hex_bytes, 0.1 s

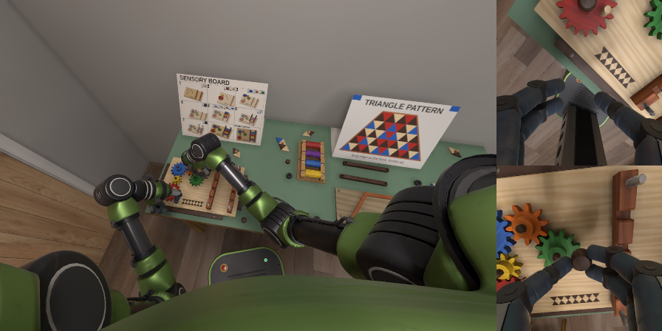R -205 754 377, 1 100 0, 99 -1 -17, 13, tips 0 -15 145, 12 16 145, -12 13 146. L -296 713 228, 0 100 0, 87 0 50, 31, tips 0 25 145, 12 -23 146, -12 -24 147. Base. Camera 838, 0 87 48, 100 0 0

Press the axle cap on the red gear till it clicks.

7F47D3803800800800FFF8008008008008008008008008008027FB801800800800C12800800800800800800800800800800800800
